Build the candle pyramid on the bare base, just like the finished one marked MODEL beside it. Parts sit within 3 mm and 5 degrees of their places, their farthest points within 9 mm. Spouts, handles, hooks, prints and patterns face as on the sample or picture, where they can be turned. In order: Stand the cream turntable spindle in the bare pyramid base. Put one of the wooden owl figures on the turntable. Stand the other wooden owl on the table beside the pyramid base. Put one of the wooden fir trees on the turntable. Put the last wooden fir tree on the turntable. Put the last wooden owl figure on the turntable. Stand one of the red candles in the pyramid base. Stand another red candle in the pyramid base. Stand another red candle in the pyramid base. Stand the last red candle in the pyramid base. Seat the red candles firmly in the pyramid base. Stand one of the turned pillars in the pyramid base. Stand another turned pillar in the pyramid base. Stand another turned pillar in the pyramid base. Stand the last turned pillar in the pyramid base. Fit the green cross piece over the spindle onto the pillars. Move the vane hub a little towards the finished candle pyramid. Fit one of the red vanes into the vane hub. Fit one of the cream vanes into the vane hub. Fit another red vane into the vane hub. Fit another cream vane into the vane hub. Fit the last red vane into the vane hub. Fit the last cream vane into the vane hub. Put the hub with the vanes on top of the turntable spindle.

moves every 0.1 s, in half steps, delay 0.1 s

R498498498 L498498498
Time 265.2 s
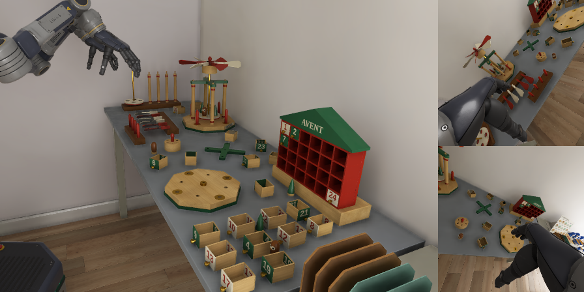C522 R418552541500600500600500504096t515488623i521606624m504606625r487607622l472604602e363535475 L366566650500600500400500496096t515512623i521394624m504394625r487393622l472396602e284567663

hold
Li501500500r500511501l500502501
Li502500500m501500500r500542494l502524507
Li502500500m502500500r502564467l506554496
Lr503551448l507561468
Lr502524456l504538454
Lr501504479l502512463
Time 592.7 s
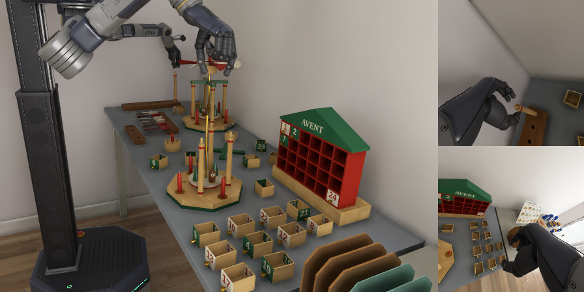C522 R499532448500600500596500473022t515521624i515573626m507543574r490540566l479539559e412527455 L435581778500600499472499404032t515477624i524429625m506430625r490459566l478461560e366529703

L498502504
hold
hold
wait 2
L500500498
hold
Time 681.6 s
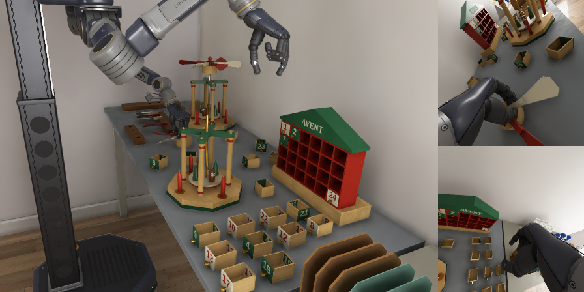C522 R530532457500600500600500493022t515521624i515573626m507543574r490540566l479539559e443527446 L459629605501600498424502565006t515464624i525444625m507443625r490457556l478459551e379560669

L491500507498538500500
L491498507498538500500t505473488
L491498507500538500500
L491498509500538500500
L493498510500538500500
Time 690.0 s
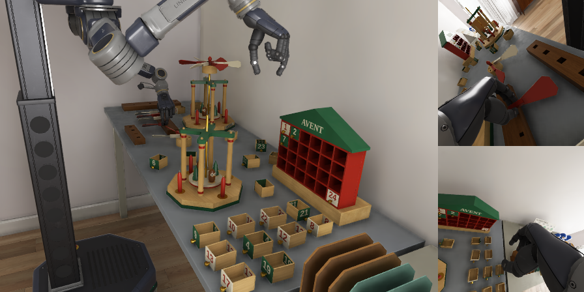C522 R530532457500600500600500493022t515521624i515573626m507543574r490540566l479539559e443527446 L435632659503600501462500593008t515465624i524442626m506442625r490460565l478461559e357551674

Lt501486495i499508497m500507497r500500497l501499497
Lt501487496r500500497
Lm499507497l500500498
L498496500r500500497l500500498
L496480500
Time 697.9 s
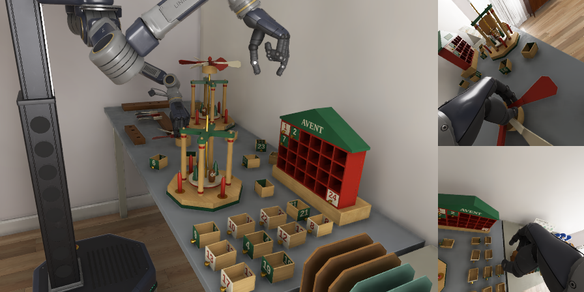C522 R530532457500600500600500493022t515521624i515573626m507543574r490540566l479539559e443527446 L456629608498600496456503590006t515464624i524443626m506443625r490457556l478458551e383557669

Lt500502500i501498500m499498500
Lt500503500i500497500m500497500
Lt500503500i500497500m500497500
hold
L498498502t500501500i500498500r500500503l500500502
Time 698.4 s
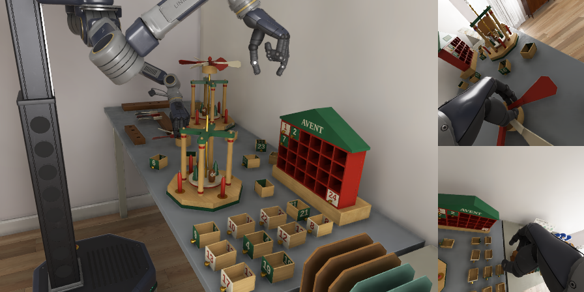C522 R530532457500600500600500493022t515521624i515573626m507543574r490540566l479539559e443527446 L456629608498600496457503590013t515468624i524440626m506439625r490457556l478458551e383557669

L498496502m500499500r500501504l500501503
L498482504498502500500r500504505l501503504
L496470506496502502500r500502505l501502505
L493478513489504507500r500500504l500500503
L492492519481506513500r500499503l500500503
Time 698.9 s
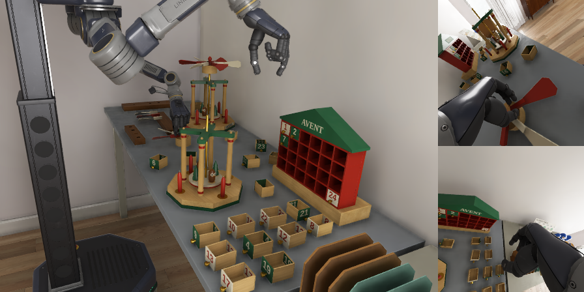C522 R530532457500600500600500493022t515521624i515573626m507543574r490540566l479539559e443527446 L456626609497600495458504591016t515469624i524438626m506438625r490460562l479461556e382556670

L492498519481506513500r500500502
L493500512485504509500r500500502
L496500506l501500501
Lr500500501
L498498502
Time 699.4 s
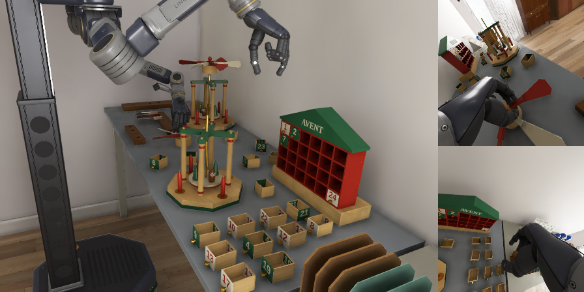C522 R531532457500600500600500493022t515521624i515573626m507543574r490540566l479539559e443527446 L455625612488598482461512591016t515469624i524438626m506438625r490459565l479461559e382559668

hold
L498500502
L498506502500496500500
L498514502500494500500
L494518502e498504498
L492518501
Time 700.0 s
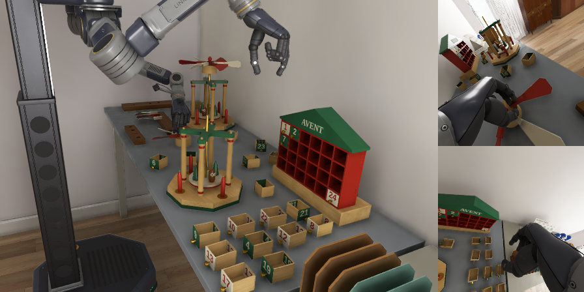C522 R530532457500600500600500493022t515521624i515573626m507543574r490540566l479539559e443527446 L455626613489598482458512590016t515469624i524438626m506438625r490459566l479461559e382559668

L492520501
L492524503m500498502
L492524505
L491522507m501496504
Lt499501501m501496505
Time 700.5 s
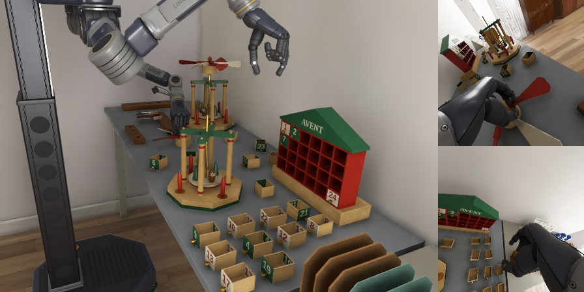C522 R530532456500600500600500493022t515521624i515573626m507543574r490540566l479539559e443527446 L454628612490598480458514590015t516468624i524438626m506440622r490459566l479461559e381560667

Li499500499m501496505
L492518505m500495506
L494504506
L498488506m500494506
L500478502t499501500i501500501
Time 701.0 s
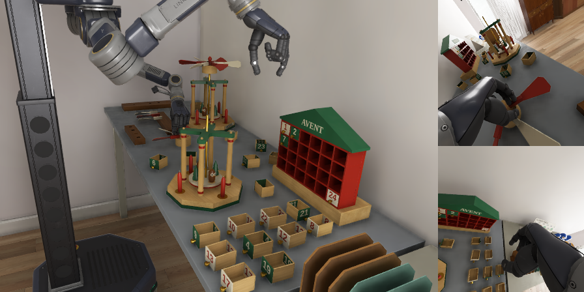C522 R530532457500600500600500493022t515521624i515573626m507543574r490540566l479539559e443527447 L454627612490598481458513590016t515469625i523438625m506439625r490459566l479461559e381560668

L500474500
L496482500t500500499m500502497e503486508
L496492500m500504497
Lm500503497
hold
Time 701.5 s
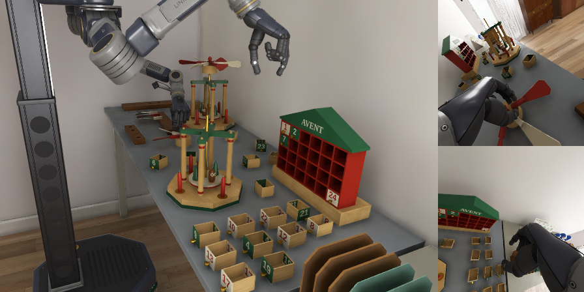C522 R530532457500600500600500493022t515521624i515573626m507543574r490540566l479539559e443527446 L454623613489598482458512590017t515469624i524438626m506436626r490459566l479461559e381557670

L498502502500498500500
L498514500498494500500
L496526498498490500500
L494530498500492500500
L492528499
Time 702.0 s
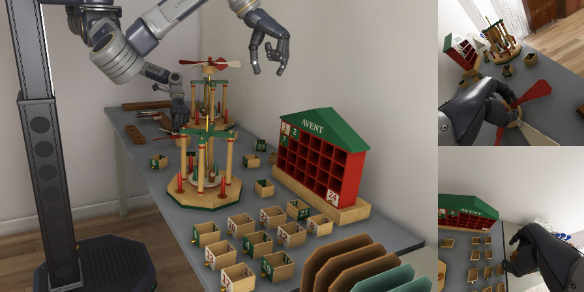C522 R530532457500600500600500493022t515521624i515573626m507543574r490540566l479539559e443527446 L454626612489598481454513588017t515469624i524438626m506437625r490459566l479461559e380559668

L492528503
L490534505502500500500m500498503
L489534507
Lm500496505
Lm500496506
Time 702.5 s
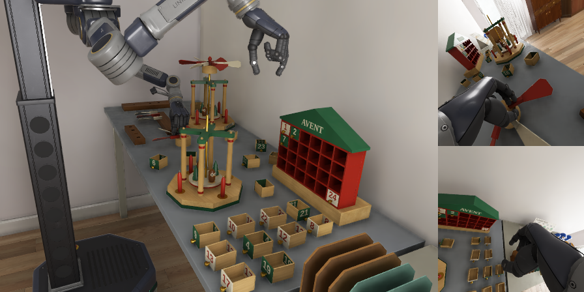C522 R530532456500600500600500493022t515521624i515573626m507543574r490540566l479539559e443527447 L454628611492597478453515587015t515469624i524439625m506440622r490459566l479461559e378562667

Li499498500m500495506
L489530507m500495507
L493514508m500494507e510492505
L499494508m500493508e513484511
L500482506e511484511
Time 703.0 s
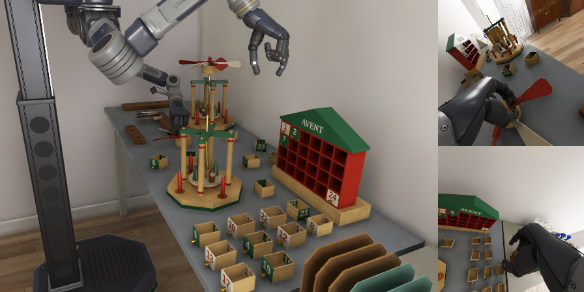C522 R530532456500600500600500493022t515521624i515573626m507543574r490540566l479539559e443527447 L454627612492598480453514587016t515469624i523437625m506439625r490459566l479461559e378561667

L500476502i501501500m500494504e505484508
L498480498m500500499
L496490498m500504496
hold
hold
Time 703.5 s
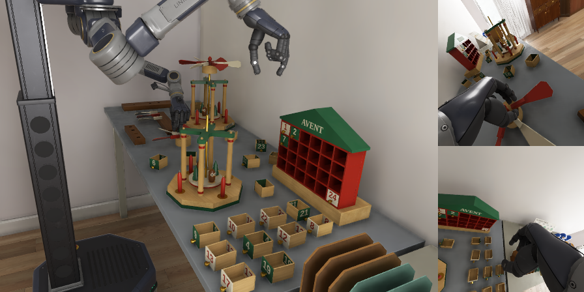C522 R530532457500600500600500493022t515521624i515573626m507543574r490540566l479539559e443527446 L454623612490598481453513587017t515469624i524438625m506436627r490459566l479461559e379558669

L498514504m500501499
L496530504
L492532501
L492526499
L488528503
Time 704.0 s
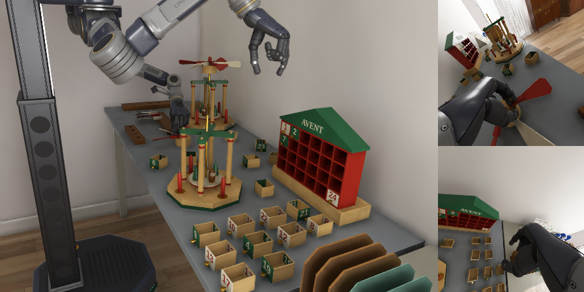C522 R530532457500600500600500493022t515521624i515573626m507543574r490540566l479539559e443527446 L454627612491598480453514587016t515469624i524438625m506439623r490459566l479461559e379560668

L486534505m500498503
L487534507m501497504
Lm501496505
L487534507504502506500m501495506
Lm500495507
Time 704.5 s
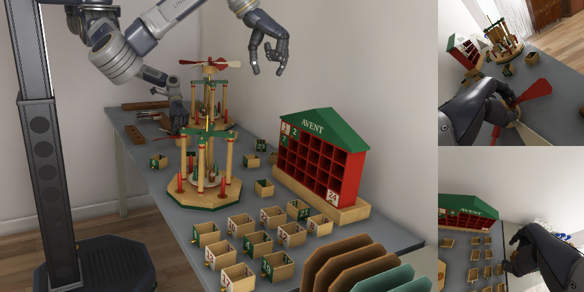C522 R530532456500600500600500493022t515521624i515573626m507543574r490540566l479539559e443527447 L454628612493597478453516587016t515469624i524438625m506440621r490459566l479461559e378562667

Li499500500
L488530505m500494508
L494514506i499500501m501493509e512492505
L498496506m501492509e515484509
L498484504e511484511
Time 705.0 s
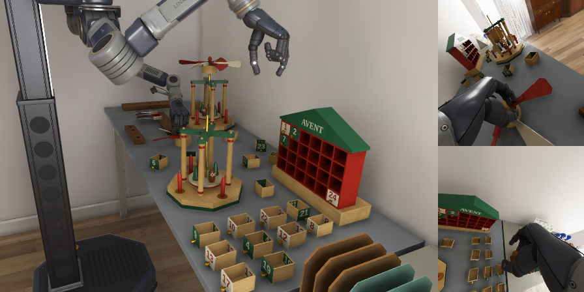C522 R530532457500600500600500493022t515521624i515573626m507543574r490540566l479539559e443527447 L454627612492598479453515587016t515469624i523437626m506439626r490459566l479461559e378561668

L498478500m500492504e505486508
L498480498i501500499m500498499e504488506
Lm500504496
Lm500505495
hold
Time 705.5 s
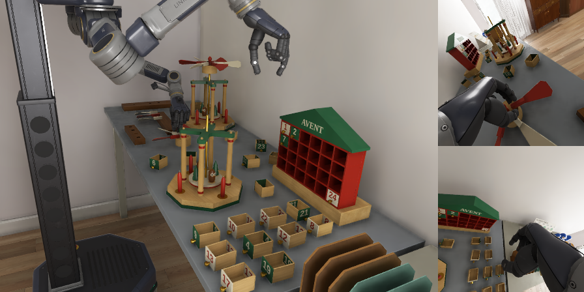C522 R530532457500600500600500493022t515521624i515573626m507543574r490540566l479539559e443527446 L454623613490598480453513587018t515469624i524438625m507435628r490459566l479461559e379558670

L498502502m500502498
L498514500
L496528498
L494530500
L490526499
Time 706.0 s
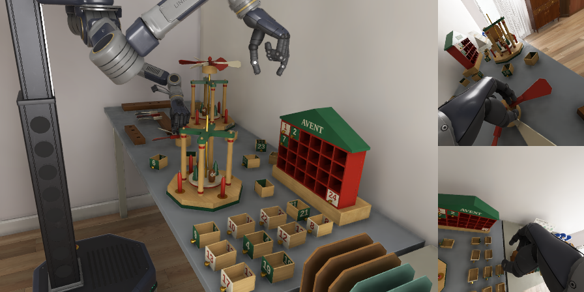C522 R530532457500600500600500493022t515521624i515573626m507543574r490540566l479539559e443527446 L454627612490597480453513587016t515469624i524438625m507438624r490459566l479461559e379560668

L488530503
L485536507m500498503
L485536509m500497505
Lm500496506
Lm500495507
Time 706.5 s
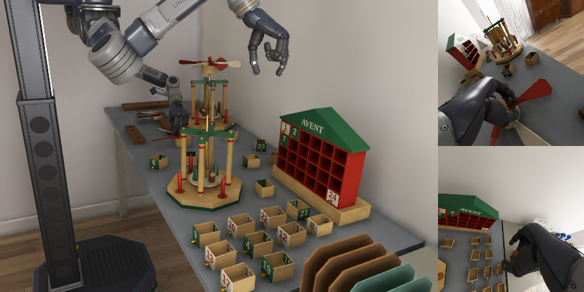C522 R530532456500600500600500493022t515521624i515573626m507543574r490540566l479539559e443527446 L454628611492597478453516587016t515469624i524438625m506440621r490459566l479461559e378562667

Li500500501m500495508
Lm500494508
L489526507506500506500i499500501m500494508
L496508506m500493508e513488507
L500492504m500493508
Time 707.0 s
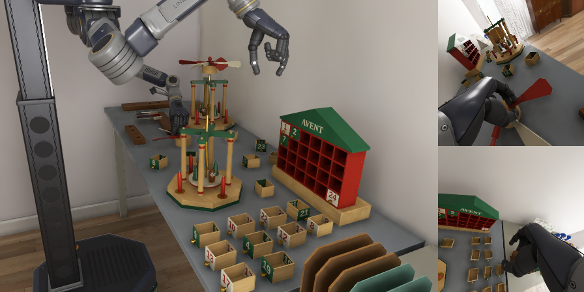C522 R530532456500600500600500493022t515521624i515573626m507543574r490540566l479539559e443527447 L454627612492597479453515587016t515469624i523437626m506439624r490459566l479461559e377562667

L500480502m500493506
L500476500i501500499
L498484500m500502497
Lm500504495
L496498500m500504495
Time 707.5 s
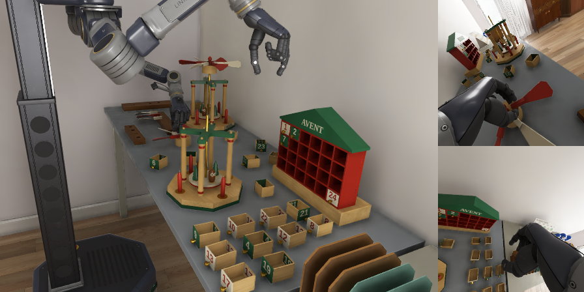C522 R531532457500600500600500493022t515521624i515573626m507543574r490540566l479539559e443527447 L454623612490598480453513587018t515469624i524438625m506434629r490459566l479461559e379558669

hold
L488494505
L469482510502500498500
L447468516502502498500
L426456522502502498500e430470523
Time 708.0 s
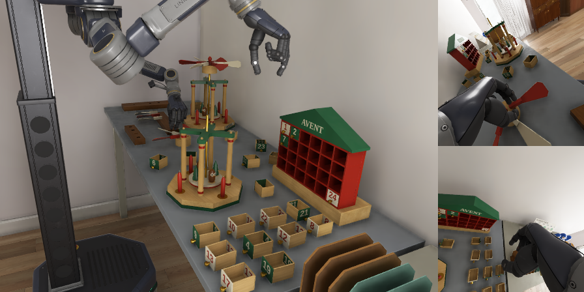C522 R531532457500600500600500493022t515521624i515573626m507543574r490540566l479539559e443527446 L450621613490598481453512587017t515469624i524438625m506437625r490459566l479461559e376557670

L417454532504502496500e418462522
L416458544506502496500e413464515
L423466556506504496500e417468506
L432476569506504496500e422470498
L442486582506504496500e432470495
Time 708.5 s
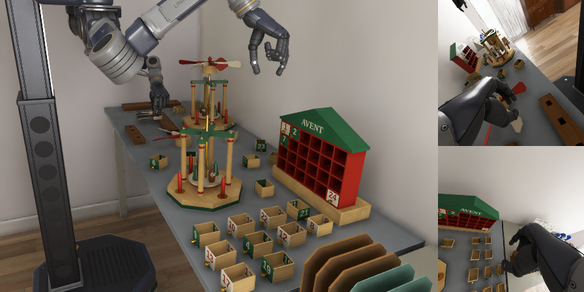C522 R530532457500600500600500493022t515521624i515573626m507543574r490540566l479539559e443527446 L429610625494599487455509589017t515469624i524438625m506437625r490459566l479461559e353549675

L449494588506504496500e444474494
L457498593508504497500e456480493
L461502595508504495500e465484491
L469508596506504494500e480486496
L479518595506504496500
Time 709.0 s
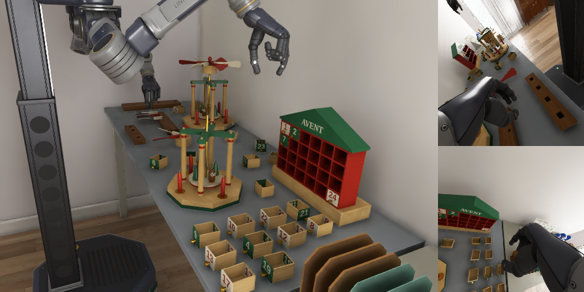C522 R530532457500600500600500493022t515521624i515573626m507543574r490540566l479539559e443527447 L417609651499600493459505591017t515469624i524438625m506437625r490459566l479461559e337542672

L495526594508504497500
L511538591508502497500
L524546584506502496500e551514514
L530550575504502496500e561514515
L531544563504502496500e563514513
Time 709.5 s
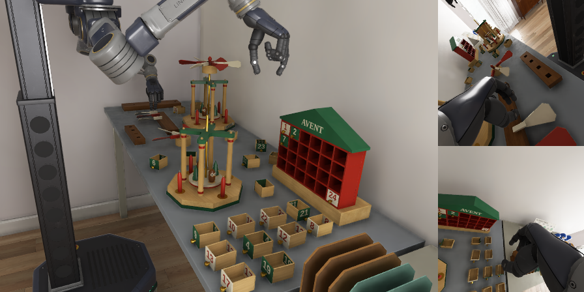C522 R530532457500600500600500493022t515521624i515573626m507543574r490540566l479539559e443527447 L419618676502600499461502592017t515469624i524438625m506437625r490459566l479461559e343544674

L525534544504502498500
L514520527
L503508510
hold
L498500500
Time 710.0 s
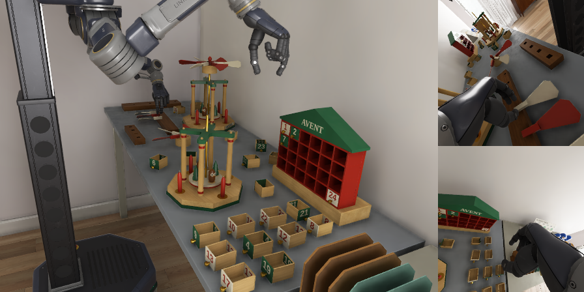C522 R530532457500600500600500493022t515521624i515573626m507543574r490540566l479539559e443527446 L424625684503600500462501593017t515469624i524438625m506437625r490459566l479461559e354547676

hold
hold
hold
L500514498
L500528496
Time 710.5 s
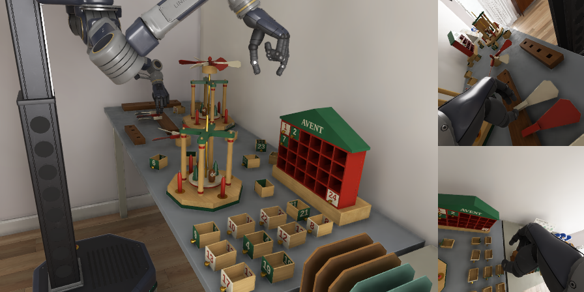C522 R530532457500600500600500493022t515521624i515573626m507543574r490540566l479539559e443527446 L424625685503600501462501593017t515469624i524438625m506437625r490459566l479461559e354547676

L500530498
L500524500502500500500t500497500i500503500m500504500
L500516500i500504500m500505500
L498506500t500497500i500504500m500505500
Lt500497500i500504500m500505500
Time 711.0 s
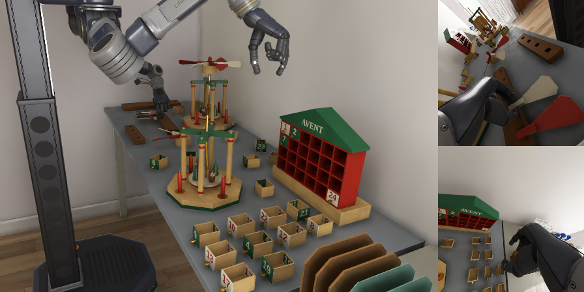C522 R530532457500600500600500493022t515521624i515573626m507543574r490540566l479539559e443527446 L425632684503600501462500593011t515467624i524440625m506441625r490459566l479461559e357550675

L498500500t500499500i500504500m500503500
Lt500501500i500503500m500500499
Lt501495498i499501499m500503498
Lt501489497i499503499m500505498r500500497l500500498
Lt502485495i498505497m500507497
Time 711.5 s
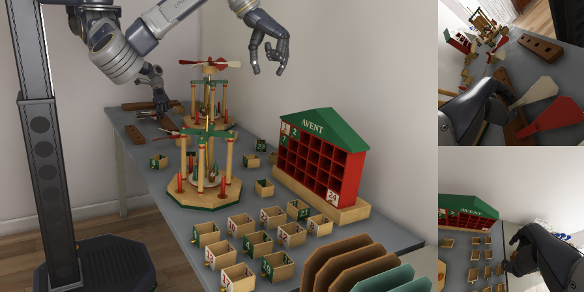C522 R530532457500600500600500493022t515521624i515573626m507543574r490540566l479539559e443527446 L425632684503600501462500593009t515466624i524443625m506443625r490459566l479461559e357550675

Lt501487496r500500497l501500497
Li499507498m499508497r500500497
L498496500m499507497l501499498
L498482500r500500497l500500498
L498466500l500500498e489480507
